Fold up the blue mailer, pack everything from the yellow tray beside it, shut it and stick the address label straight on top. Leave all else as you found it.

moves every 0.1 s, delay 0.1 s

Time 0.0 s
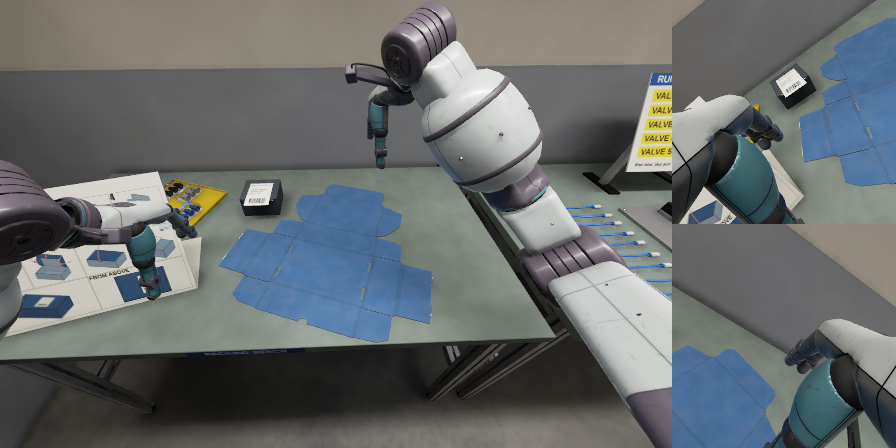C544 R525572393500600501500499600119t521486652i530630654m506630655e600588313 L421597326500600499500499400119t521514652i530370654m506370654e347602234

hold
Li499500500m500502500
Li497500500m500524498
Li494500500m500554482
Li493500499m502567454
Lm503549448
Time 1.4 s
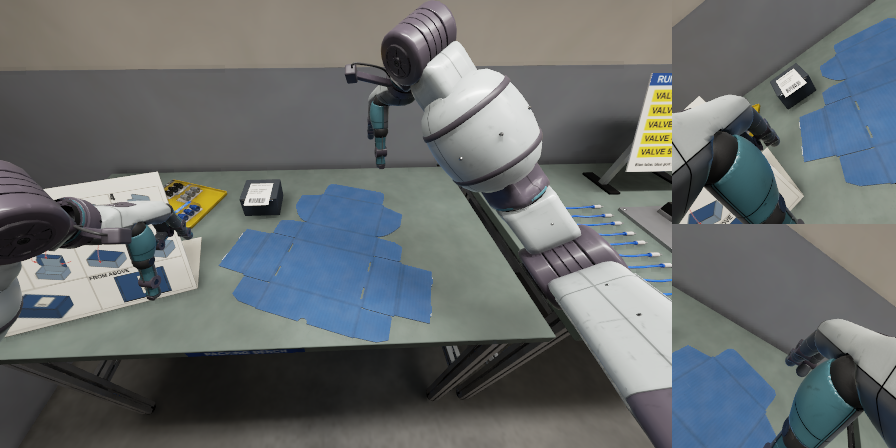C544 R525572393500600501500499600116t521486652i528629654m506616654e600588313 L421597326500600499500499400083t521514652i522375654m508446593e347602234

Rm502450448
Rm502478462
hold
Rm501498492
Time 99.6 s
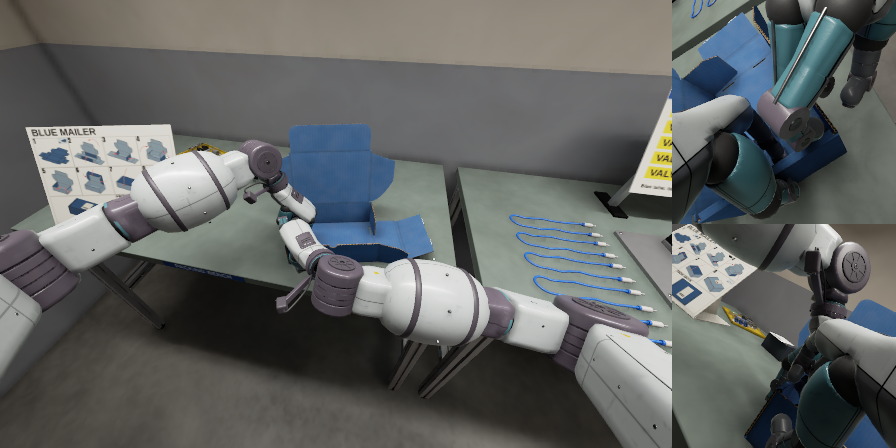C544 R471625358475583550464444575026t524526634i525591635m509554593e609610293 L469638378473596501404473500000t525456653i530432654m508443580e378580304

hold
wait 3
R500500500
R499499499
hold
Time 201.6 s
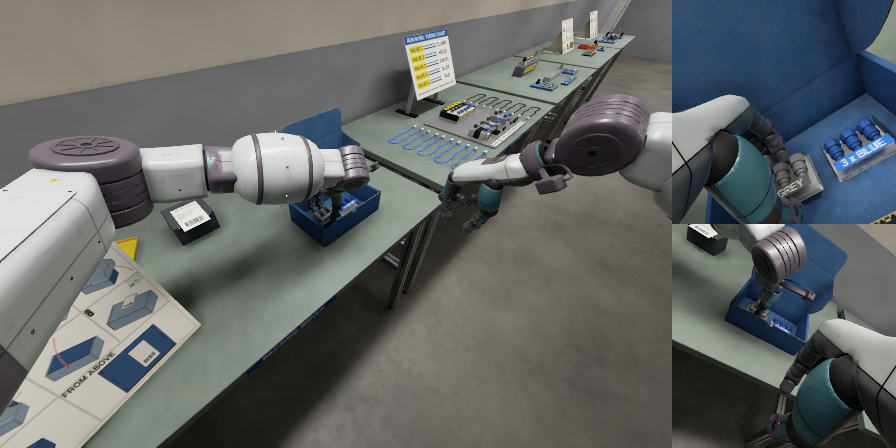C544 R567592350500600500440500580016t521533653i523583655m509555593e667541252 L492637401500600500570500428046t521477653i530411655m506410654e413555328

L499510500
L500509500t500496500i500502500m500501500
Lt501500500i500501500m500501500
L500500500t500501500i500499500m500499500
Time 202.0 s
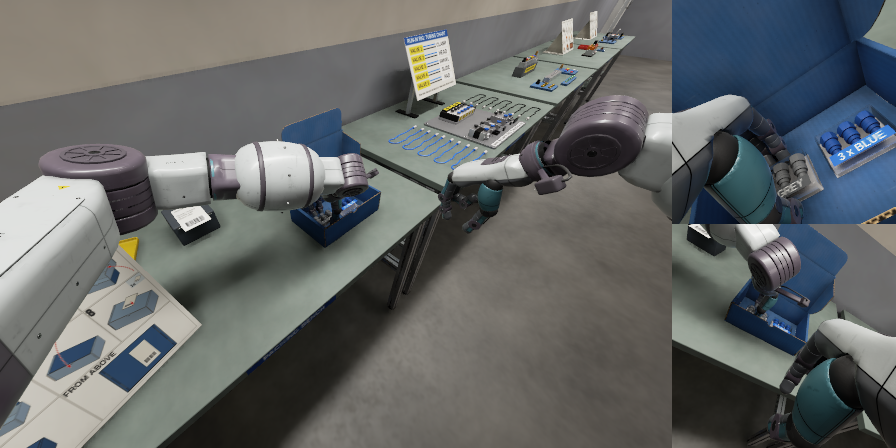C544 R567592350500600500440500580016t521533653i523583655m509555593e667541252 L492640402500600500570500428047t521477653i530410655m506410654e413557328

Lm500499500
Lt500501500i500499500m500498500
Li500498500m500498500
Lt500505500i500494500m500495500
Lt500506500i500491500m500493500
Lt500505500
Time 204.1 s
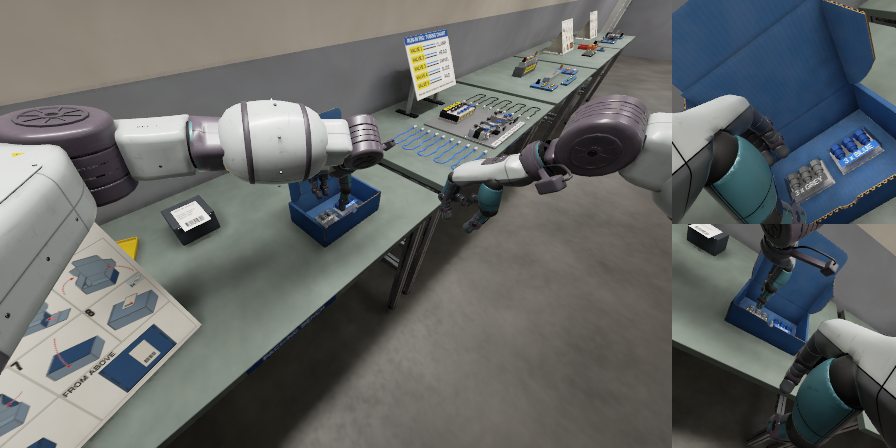C544 R567592350500600500440500580016t521533653i523583655m509555593e667541252 L499614392500600501565501424062t521483653i530401655m506401655e410544329

L468496461499516500500e447493478
L462496461499517500500t500501500i500499500m500499500e444494473
L461497465499517500500t500502500i500498500m500498500e442494468
L460498471498517500500e443495464
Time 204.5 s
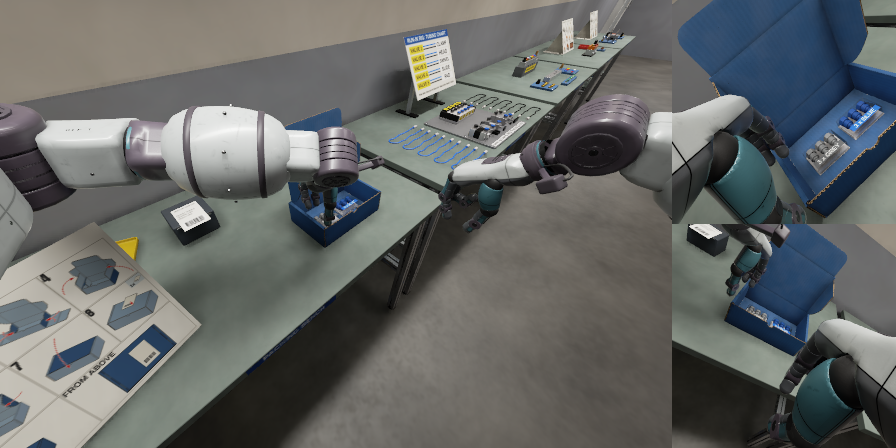C544 R567592350500600500440500580016t521533653i523583655m509555593e667541252 L486611373500600501544501410062t521483653i530401655m506400655e385540317

L458495481499517500500e445493460
L454496490499518500500e445494455
L452495496499518499500e448495451
L451494499499518499500e451496448
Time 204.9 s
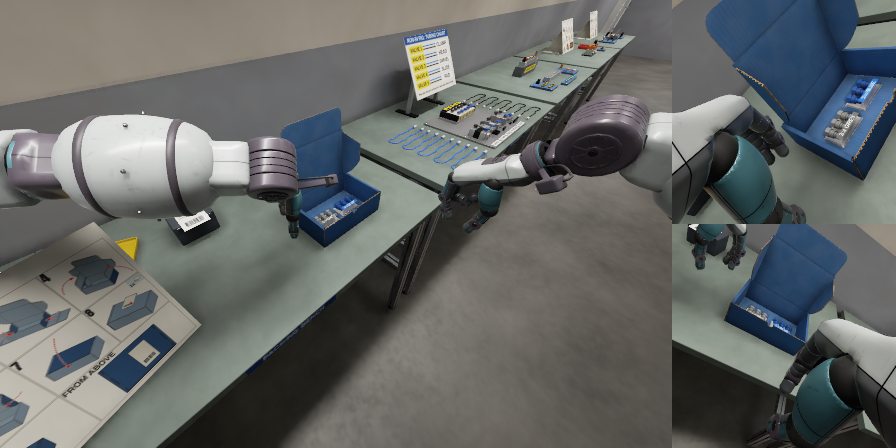C544 R567592350500600500440500580016t521533653i523583655m509555593e667541252 L470610366499600501522501402065t521485653i530399655m506399654e366538304

L452493501499518499500e458497449
L452494501500518500500e461498448
L452494501500518500500e466499449
L451494501500518499500e471499450
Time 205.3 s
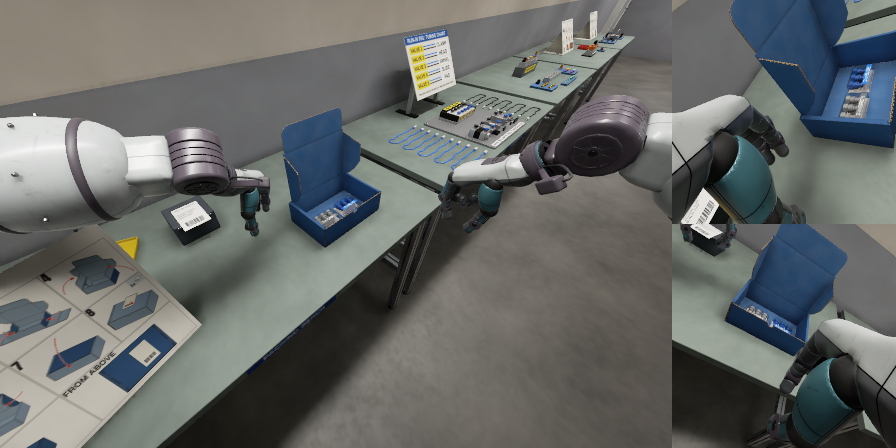C544 R567592350500600500440500580016t521533653i523583655m509555593e667541252 L447607366499600500491500400065t521485653i530399655m506399654e344536276

L451493501500518499500e475499452
L451493501500517499500e480500457
L451493501500517500500e484501462
L452494501499518500500e487502467
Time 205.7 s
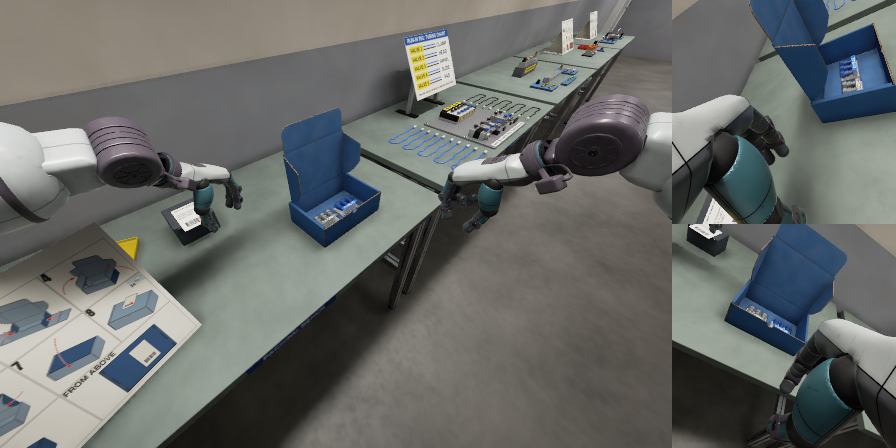C544 R567592350500600500440500580016t521533653i523583655m509555593e667541252 L426604366500600500465500406065t521485653i530399655m506399654e335536258

L453494501499518499500e490501472
L452495501500517500500
L451496500500516500500
L451497498499515500500
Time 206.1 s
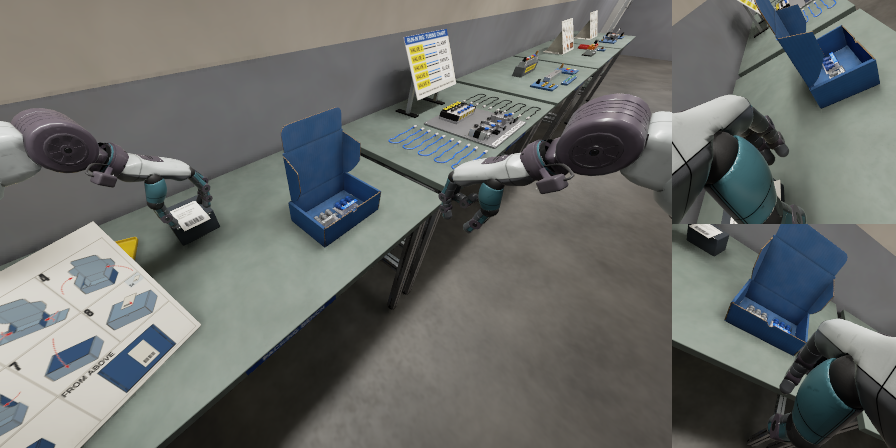C544 R567592350500600500440500580016t521533653i523583655m509555593e667541252 L408601366500600501444500417065t521485653i530399655m506399654e332536249

L450500496499514500500
L450503494499512500500
L449506492500510500500
L448508490500509501500e497500487
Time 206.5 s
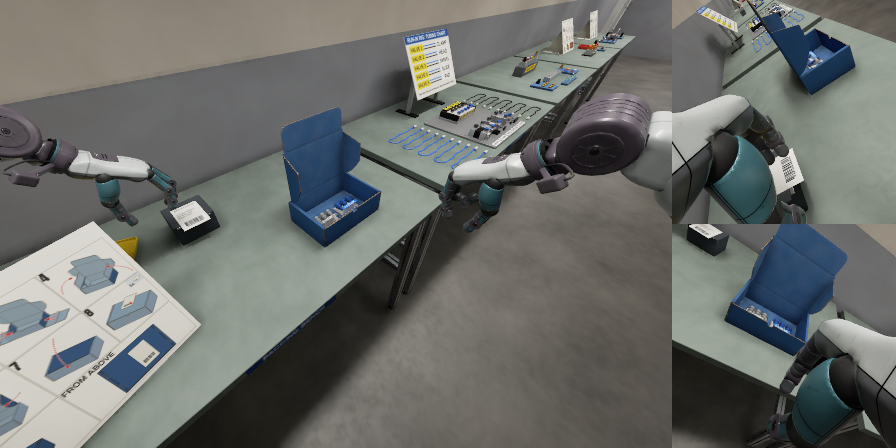C544 R567592350500600500440500580016t521533653i523583655m509555593e667541252 L386601364501600500428501431065t521485653i530399655m506399654e330538242

L447509489499508501500e498499490
L448508490499507501500
L449510489499507501500
L448509490499508501500
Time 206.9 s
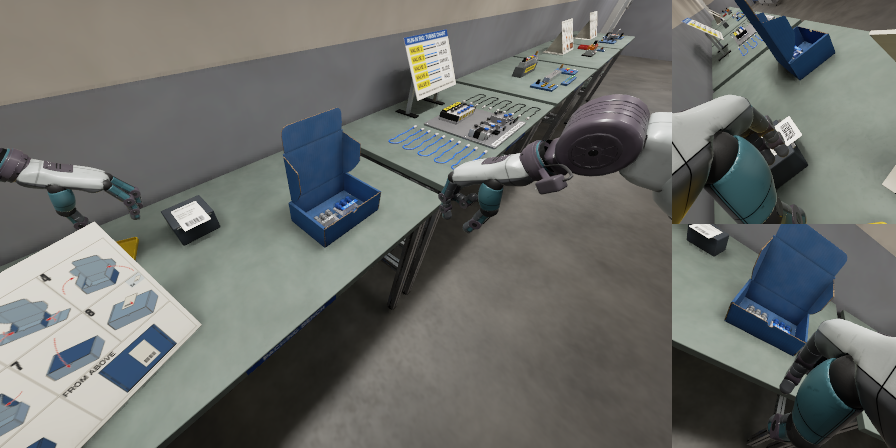C544 R567592350500600500440500580016t521533653i523583655m509555593e667541252 L361605359500600501419501442065t521485653i530399655m506399654e329539236

L448509490499508501500
L448508490500507500500
L448509489500507501500
L448509490499508501500e503499511
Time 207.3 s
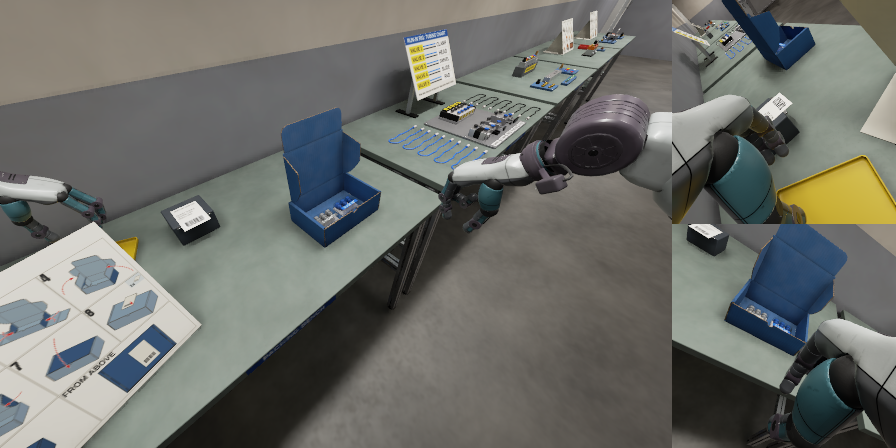C544 R567592350500600500440500580016t521533653i523583655m509555593e667541252 L341608355501600501413501451065t521485653i530399655m506399654e329540236

L449509490499508501500e503499518
L449508491499508501500e505500521
L448510490499508502500
L452508491499507502500
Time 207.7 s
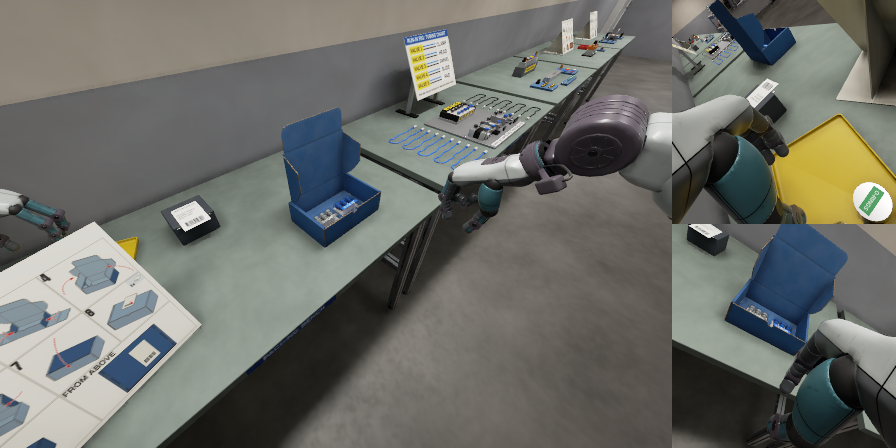C544 R567592350500600500440500580016t521533653i523583655m509555593e667541252 L318612351501600501408502462065t521485653i530399655m506399654e331541243

L471506494
L490502498499501501500
hold
hold
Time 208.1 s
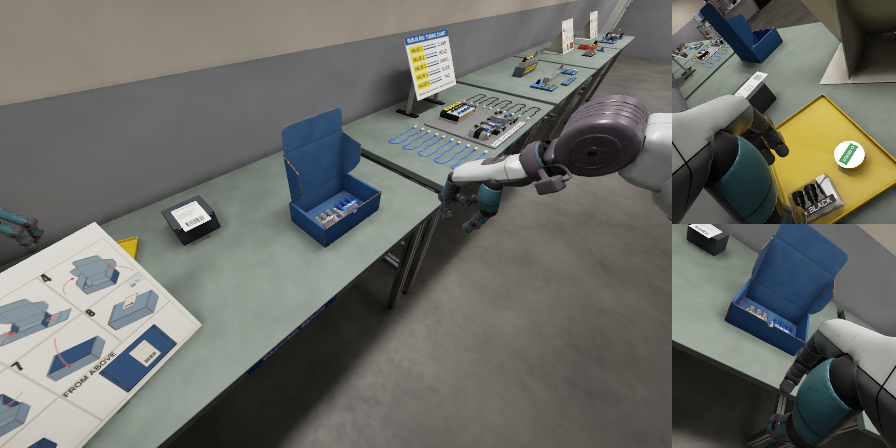C544 R567592350500600500440500580016t521533653i523583655m509555593e667541252 L305614348501600501405502468065t521485653i530399655m506399654e333542250

L501500501499500501500
hold
L500510501
L501526501
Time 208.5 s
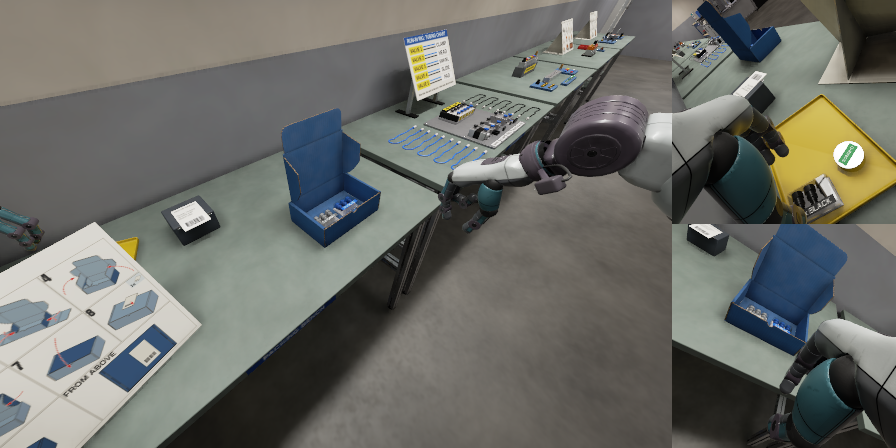C544 R567592350500600500440500580016t521533653i523583655m509555593e667541252 L305614348500600500405500468065t521485653i530399655m506399654e333542251

L503537501
L503541502499499501500e503510509
L503535502e503508509
L502524501e502507506
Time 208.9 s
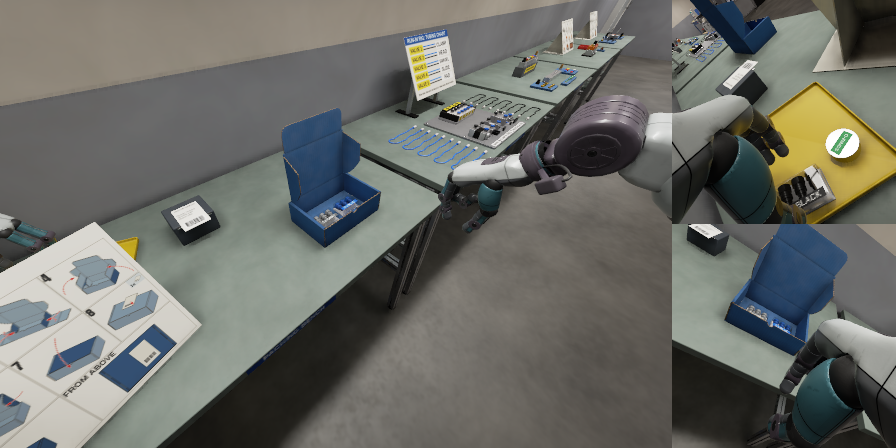C544 R567592350500600500440500580016t521533653i523583655m509555593e667541252 L305628349500600499405500467065t521485653i530399655m506399654e334546254

L500516499e502505501
L501514499e502504501
L503512501
L505510503
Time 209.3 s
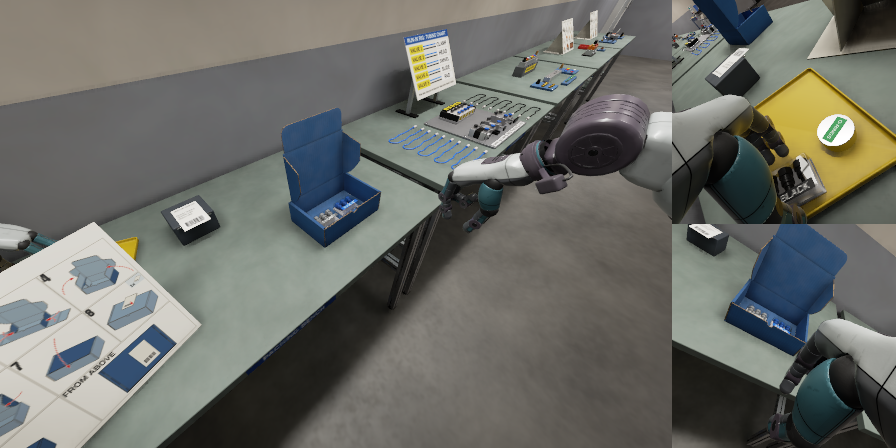C544 R567592350500600500440500580016t521533653i523583655m509555593e667541252 L306637349500600499406499467065t521485653i530399655m506399654e335549256

L505506502
Lt500497500i500502500m500502500
Lt500492500i500505500m500505500
Lt500488500i500508500m500509500
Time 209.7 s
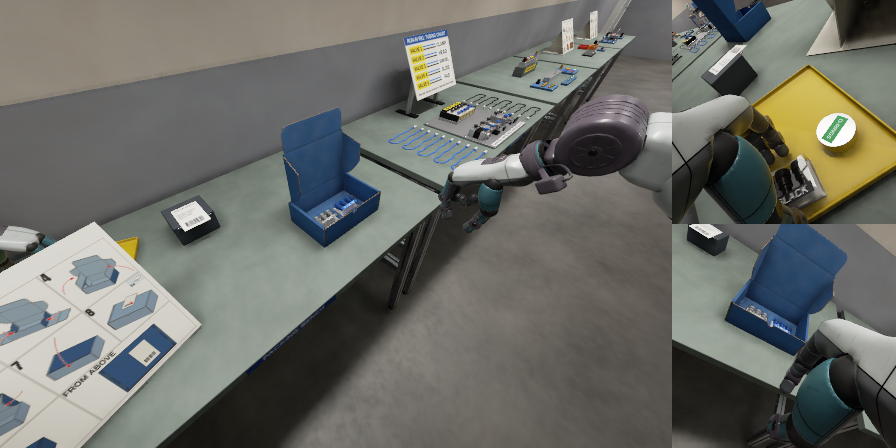C544 R567592350500600500440500580016t521533653i523583655m509555593e667541252 L307639349498600499406498467069t521489653i530399655m506399654e335549256

Lt500487500i500505499m500506500
Lt500488500i500506499m500505500
Lt501498500i500503500m500501500
Lt501489499i500508499m500503499
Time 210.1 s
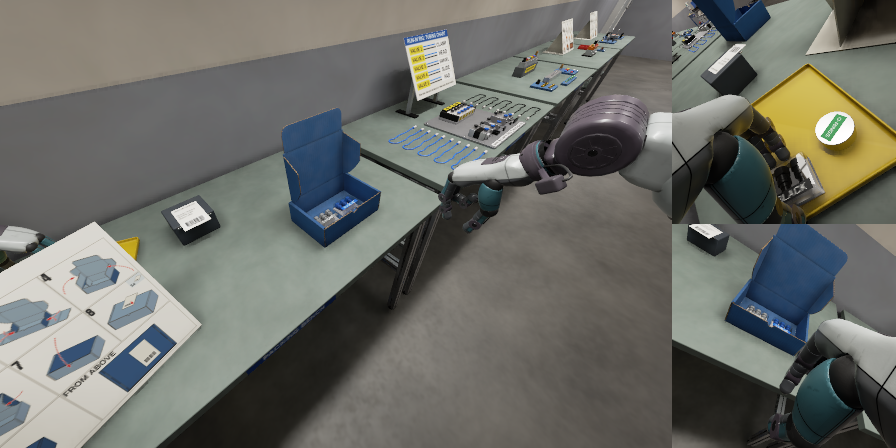C544 R567592350500600500440500580016t521533653i523583655m509555593e667541252 L307639349498600499406498467056t520484653i530407654m506407654e335549256

Lt502478496i500514497m500506498
Lt503466493i500520495m500511497
Lt503470494
Lt503471494i499518495m500510498
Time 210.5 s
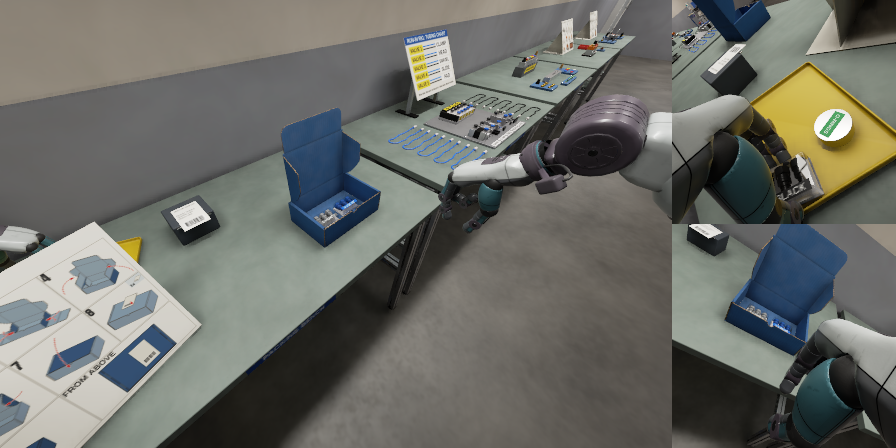C544 R567592350500600500440500580016t521533653i523583655m509555593e667541252 L307639349498600499406498467045t521478652i530414654m506412653e335549256

Lt503474495i499517496m501508498
L501503501t503476496i499515497m501507499
L501500501t502479497i500512498m501506499
L501493501t502482497i500510498m500505499
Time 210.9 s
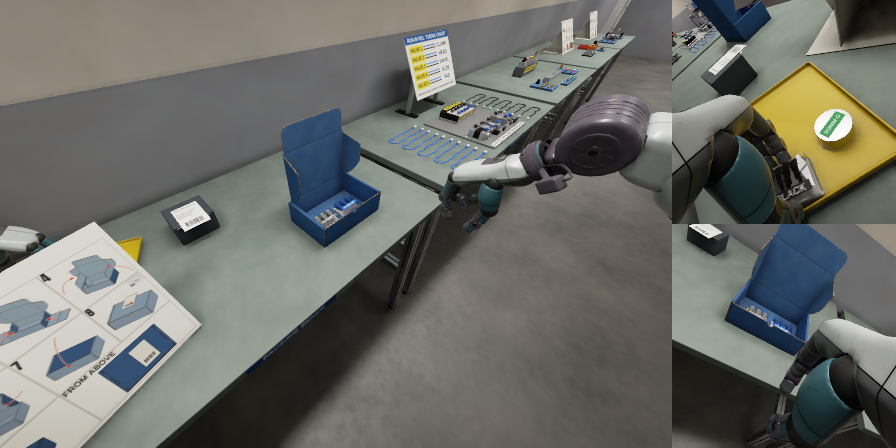C544 R567592350500600500440500580016t521533653i523583655m509555593e667541252 L307638349498600499406498467045t521479653i530414654m506413654e335549256

L500480500t502485498i500508498m500504499
L500467500t501488499i500507499m500503499
L501460499t501491499i500506499
L501459499t501492499i500505499m500502499
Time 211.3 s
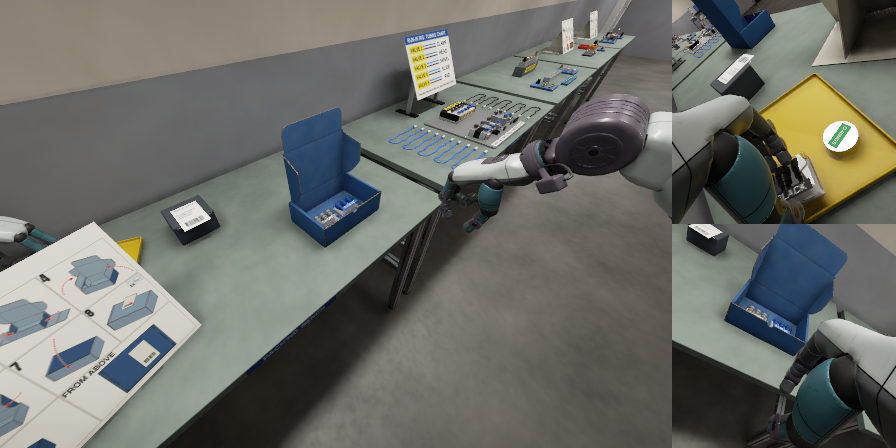C544 R567592350500600500440500580016t521533653i523583655m509555593e667541252 L308626349499600499406499467046t521479653i530413655m506412654e333545252

L500460500t501493499i500505499e498486492
L499463501
L500477501m500502500
Lt500491500i499506499m500503500
